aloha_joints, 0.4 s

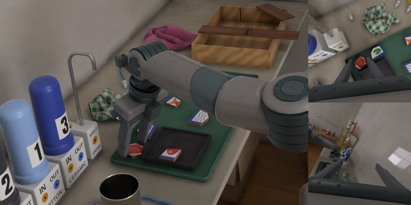R joints 63 31 -13 140 -113 87 7, 544 -102 485, 67 72 -21, 73 -56 40, 128. L joints 69 49 -76 92 -107 69 10, 708 291 29, 28 -18 -94, -54 -84 0, 55. Torso joints 560. Base. Camera 430 1235 739, 19 -83 -52, -98 -17 -9
[1.205, 0.847, -1.318, 1.610, -1.872, 1.212, 0.175, 0.43, 1.098, 0.543, -0.223, 2.438, -1.977, 1.520, 0.119, 1.00, 0.560, 0.000, 0.000, 0.000]

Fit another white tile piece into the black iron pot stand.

[1.197, 0.845, -1.320, 1.606, -1.876, 1.203, 0.170, 0.43, 1.098, 0.543, -0.223, 2.438, -1.977, 1.520, 0.119, 1.00, 0.560, 0.000, 0.000, 0.000]
